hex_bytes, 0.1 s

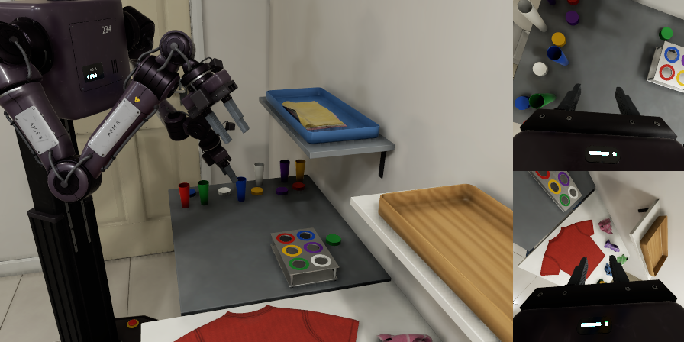R -48 310 871, 55 81 -21, 76 -59 -28, 40. L -93 615 1303, 41 90 18, 44 -2 -90, 65. Base. Camera 797, 0 42 91, 100 1 0

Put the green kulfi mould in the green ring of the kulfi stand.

800800800800800800A207A170283385A7F475A695800800800
